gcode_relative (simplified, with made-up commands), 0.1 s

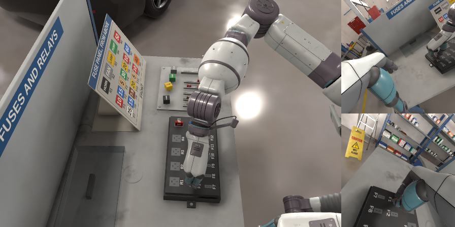R 666 5 69, 3 9 -100, 25 96 10, 0, tips 22 48 153, 25 69 155, 9 55 78. L 501 247 288, 0 0 -100, -100 0 0, 119, tips 22 14 152, 30 -130 154, 6 -130 154. Camera 740 411 905, 1 -63 -77, -100 -4 1

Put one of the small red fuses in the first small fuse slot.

T1 G91 G1 X1.0 Y0.7 Z-0.9
T1 M100 (thumb) -0.7 -1.2 0.4
T1 M100 (index) -0.2 1.5 0.1
